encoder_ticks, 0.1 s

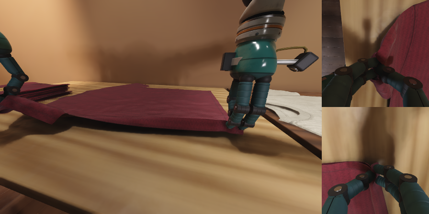R joints 110 54 -80 113 -83 83 83, 420 -78 39, -10 0 -100, -100 1 10, 0, tips 0 -8 145, 12 4 147, -12 6 147. L joints 135 127 -113 133 -84 85 32, 315 422 84, -2 1 -100, 100 0 -2, 0, tips 0 8 145, 12 -2 146, -12 -5 146. Torso joints 390. Base. Head 15 22. Camera 186 24 152, 90 24 -37, 26 -97 0
3301,2663,1136,3336,1101,2993,2993,0,0,-8,145,12,4,147,-12,6,147,3586,3488,763,3561,1095,3015,2409,0,0,8,145,12,-2,146,-12,-5,146,390,0,0,2048,2219,2298

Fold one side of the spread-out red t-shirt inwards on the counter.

3302,2660,1142,3308,1125,3004,2967,0,0,18,129,12,-17,135,-12,-16,134,3596,3460,792,3531,1127,3039,2410,0,0,-19,129,12,18,135,-12,15,135,390,0,0,2048,2219,2298
